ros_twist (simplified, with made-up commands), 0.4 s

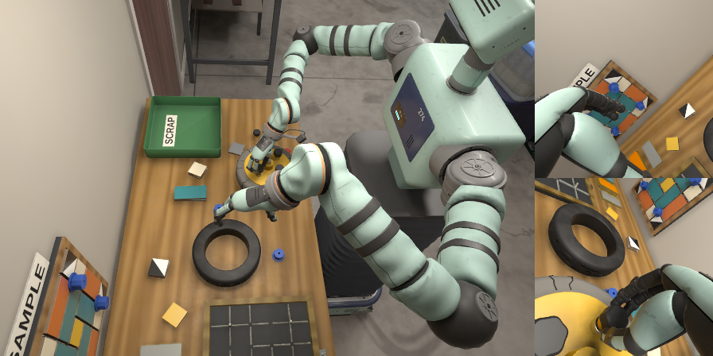R 423 -57 1009, -1 -1 -100, 77 63 -1, 21, tips 13 23 104, 21 57 106, 5 56 105. L 488 277 1310, 0 0 -100, -100 0 0, 81, tips 13 10 103, 20 -89 104, 5 -89 105. Base. Camera 523 581 1898, -11 -55 -83, -99 7 9

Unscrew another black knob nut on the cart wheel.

right_twist: {linear: {x: 0.003, y: 0.000, z: 0.000}, angular: {x: 0.01, y: 0.00, z: 1.91}}
right_gripper: {position: 0.006}
right_thumb: {thumb_x: 0.000, thumb_y: 0.000, thumb_z: 0.000}
right_index: {index_x: 0.000, index_y: 0.000, index_z: 0.000}
right_middle: {middle_x: 0.000, middle_y: 0.000, middle_z: 0.000}
left_twist: {linear: {x: 0.000, y: 0.001, z: 0.000}, angular: {x: 0.00, y: 0.00, z: 0.00}}
left_gripper: {position: 0.081}
left_thumb: {thumb_x: 0.000, thumb_y: 0.000, thumb_z: 0.000}
left_index: {index_x: 0.000, index_y: 0.000, index_z: 0.000}
left_middle: {middle_x: 0.000, middle_y: 0.000, middle_z: 0.000}
cmd_vel: {linear: {x: 0.000, y: 0.000}, angular: {z: 0.000}}
